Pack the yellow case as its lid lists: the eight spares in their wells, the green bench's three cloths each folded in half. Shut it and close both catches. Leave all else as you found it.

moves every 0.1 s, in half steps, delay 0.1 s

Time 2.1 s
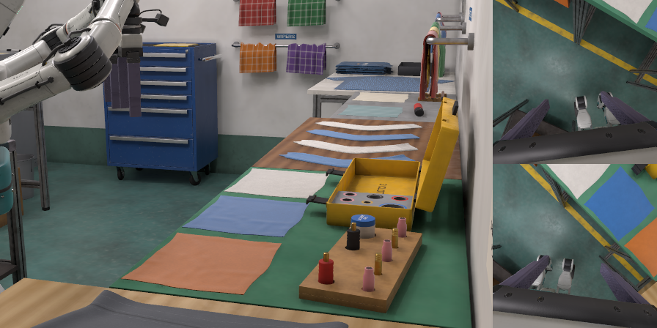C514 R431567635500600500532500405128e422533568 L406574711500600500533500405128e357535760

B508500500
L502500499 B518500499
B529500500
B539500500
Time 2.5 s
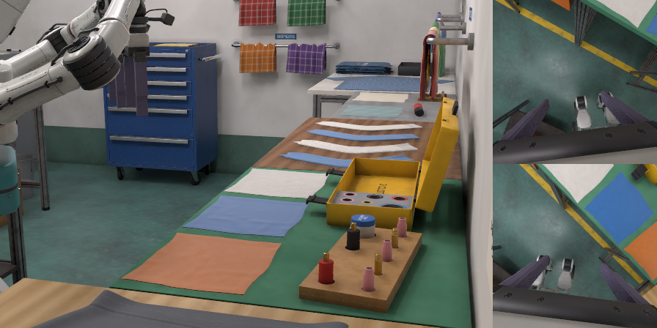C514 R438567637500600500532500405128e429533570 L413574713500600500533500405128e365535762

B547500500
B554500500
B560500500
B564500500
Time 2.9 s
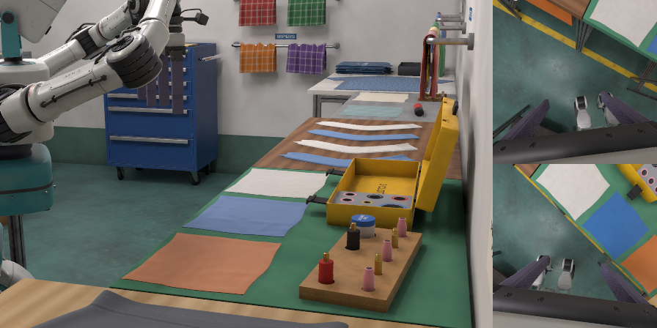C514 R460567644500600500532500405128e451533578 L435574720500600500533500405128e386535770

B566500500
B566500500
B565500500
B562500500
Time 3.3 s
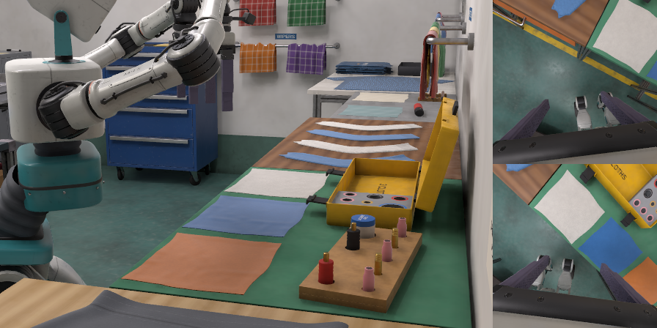C514 R488567654500600500532500405128e478533587 L463574730500600500533500405128e414535779

B558500500
B552500501
B545500501
B536500500
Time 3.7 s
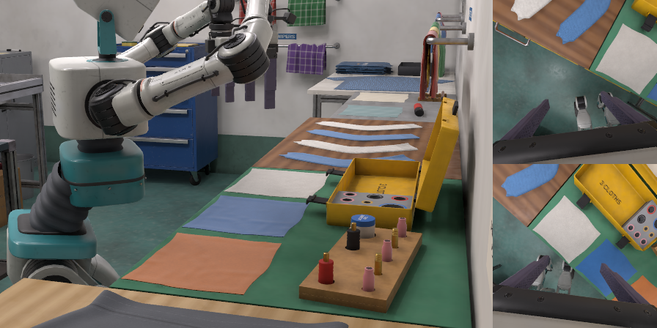C514 R510567661500600500532500405128e501533595 L485574737500600500533500405128e436535787

B526500499
B515500500
B506500499
B502500492
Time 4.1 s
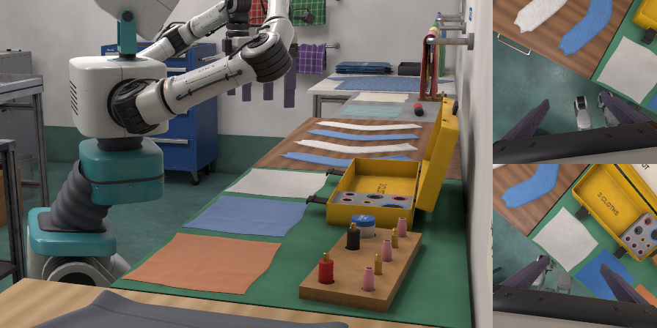C514 R517567664500600500532500405128e508533597 L493574740500600500533500405128e444535789

B504500480
L502500499 B508500467
R502502499 B512500455
R500500497 L502500499 B515499444
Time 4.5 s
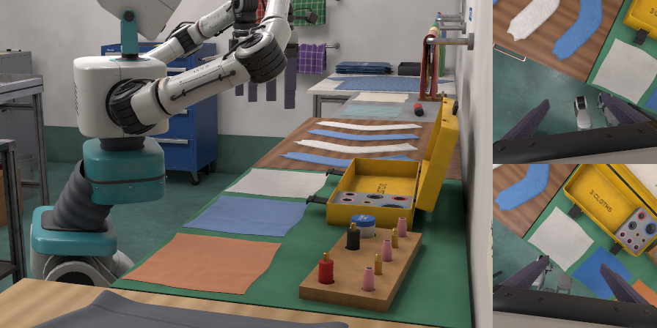C514 R519567654500600500523500403128e503533589 L501574732500600500524500403128e457535786

B517499436
B518499430
B519499427
B519499426
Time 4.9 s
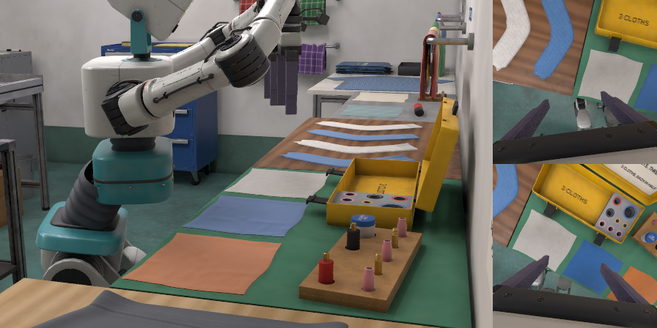C514 R521567633500600500502500400128e492533572 L520574713500600500503500400128e488535774

L500500497 B518499427
B517499431
B516499437
B514499446
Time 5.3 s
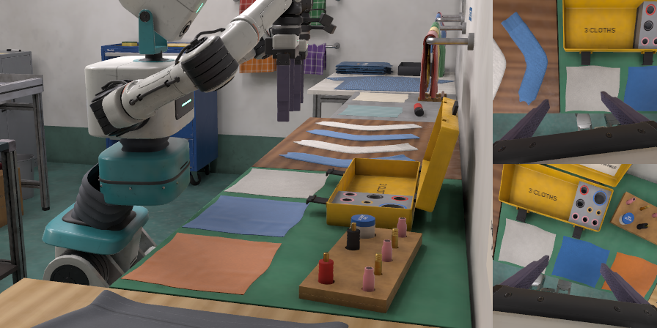C514 R518567611500600500481500402128e477533558 L534574689500600500482500402128e516535756

L500500503 B511499456
B508500468
B505500481
hold
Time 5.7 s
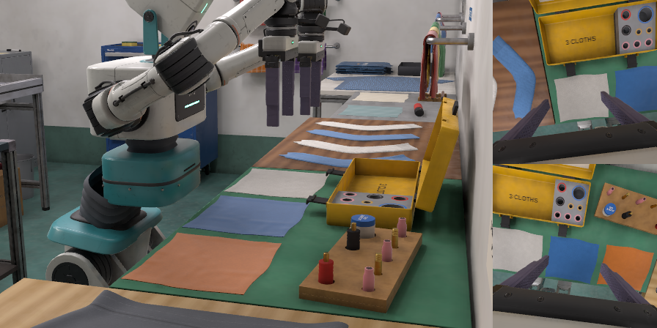C514 R515567601500600500471500404128e469533553 L539574677500600500472500404128e528535746

R501500502 L500500503
hold
hold
hold
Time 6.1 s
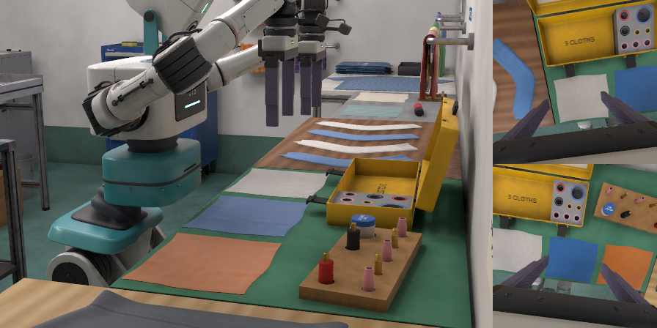C514 R515567601500600500471500404128e469533553 L539574678500600500472500404128e528535746

R500498500 L500498500
R500488500e500488500 L500488500e500488500
R500472500e500472500 L500472500e500472500
R500458500e500460500 L500458500e500460500
R500450500e500454503 L500450500e499454498
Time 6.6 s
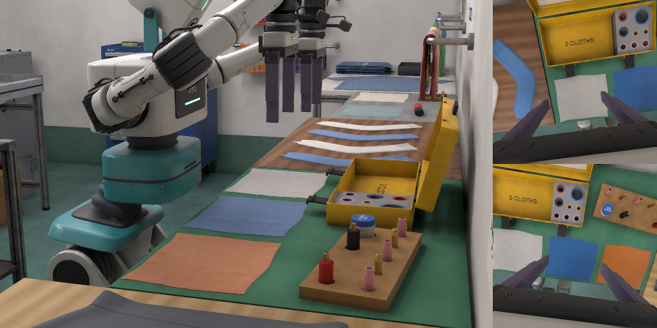C514 R515562601500600500471500404128e469528553 L539569678500600500472500404128e528530746

R500452500e500456503 L500452500e499456498
R500460500e500462500 L500460500e500462500
R500462500e500462500 L500462500e500462500
R500464500e500462500 L500464500e500462500
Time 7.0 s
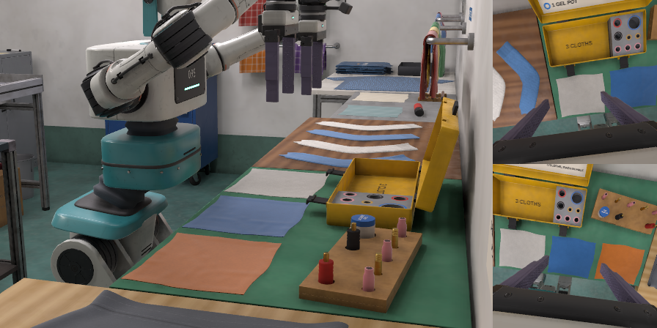C514 R515552601500600500471500404128e469518553 L539559678500600500472500404128e528521746

R500462500e500462500 L499464498e500462500
R500466500e500464497 L500468500e501464502
R500478500e499470496 L500478500e503470503
hold
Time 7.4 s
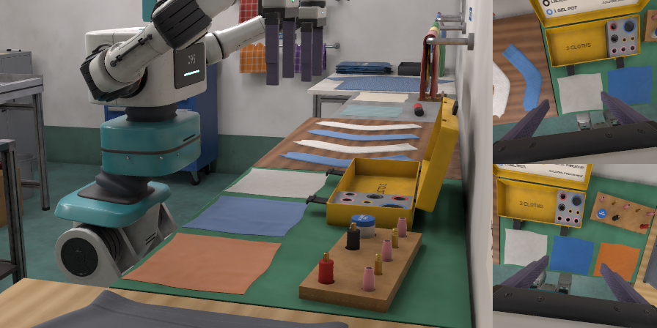C514 R515544601500600500471500404128e469511553 L539552678500600500471500404128e528513746

hold
hold
hold
hold
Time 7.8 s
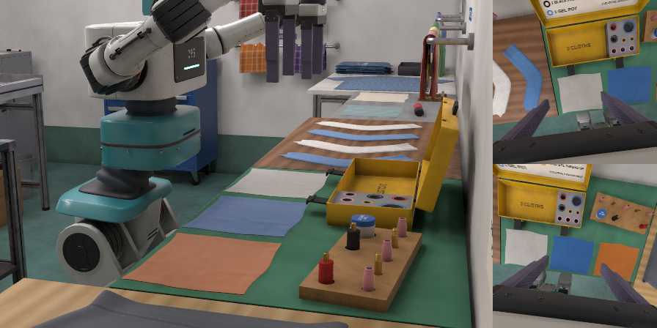C514 R515544601500600500471500404128e469511553 L539552678500600500472500404128e528513746

R511504498499500493460 L500498500
R526508493495500486460e488492495
R536512490493500477460e479486492
R545514487492500473460e475486490
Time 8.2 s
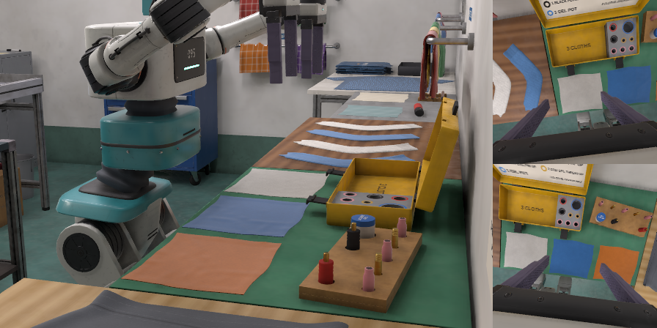C514 R519546600507600498471500404105e467509552 L539551678500600500472500404128e528513746

R549516486492500470476e477490489
R551516485492500470500e481498487
R549516486492500470500
R549514486491500468500
